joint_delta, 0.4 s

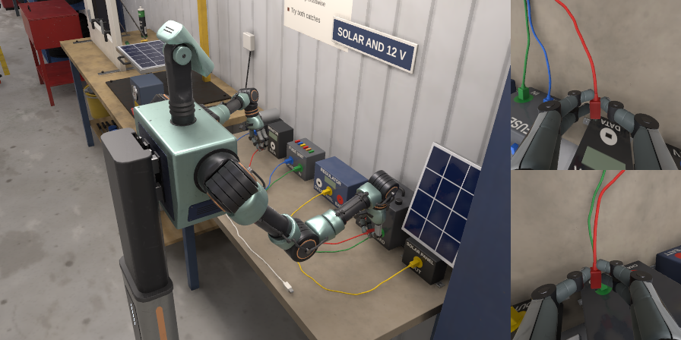R joints 34 -2 77 13 -103 -75, 607 -162 951, 12 24 -96, 16 95 26, 8, tips 0 -14 144, 12 8 145, -12 12 146. L joints 48 37 39 39 -93 -104, 582 533 949, 11 -25 -96, -21 94 -26, 8, tips 0 13 144, 12 -10 146, -12 -13 146. Torso joints 795. Base. Camera -333 -1079 1964, 41 75 -52, 87 -49 -1

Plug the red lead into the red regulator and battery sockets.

R500500500499500500492t500523488i500482491m500480491 L500500500500500500492t500477488i500518492m500520491 B501500500
